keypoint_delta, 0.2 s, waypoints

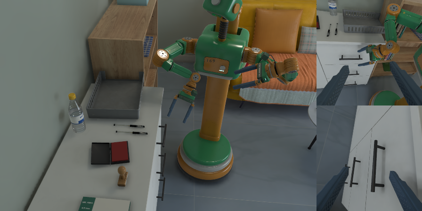R 99 968 1123, -40 76 -51, -90 -42 9, 80. L 350 689 1060, -80 50 33, 21 -27 94, 80. Camera 1136, 0 62 78, 100 0 0

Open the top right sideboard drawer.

R501500500 L500501500500499499500499499
